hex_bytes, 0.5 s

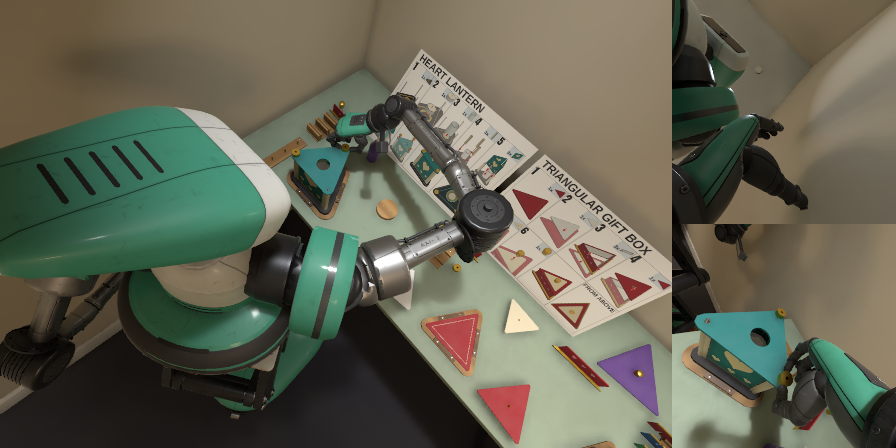R 108 815 571, -1 100 1, -97 -1 25, 11, tips 16 29 106, 18 65 108, 7 45 63, -10 43 56, -22 41 51. L -416 705 424, -52 -54 66, -60 78 17, 96, tips 15 12 123, 21 -106 124, 4 -106 125, -13 -107 122, -28 -104 102. Base. Camera 945, 9 92 39, 99 -10 0

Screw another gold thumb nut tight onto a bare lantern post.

800800800800800800D2C7FF7DD80080181E8007FF7FD8458017EA84D7FC7E6840800800800800800800000800800800800800800800800800800800800800800800800800800
